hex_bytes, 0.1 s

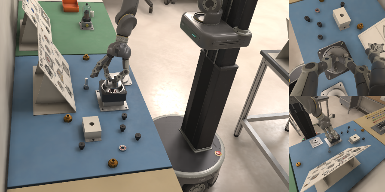R -36 909 1341, -12 88 -46, -98 -2 20, 5, tips 0 -15 175, 30 94 176, 0 13 177, -30 94 176. Base. Camera 1044, 7 59 80, 99 -12 0

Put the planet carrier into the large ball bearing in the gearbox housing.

7EE7FA81A800800800FFF800800800800800800800800800800800800800800800
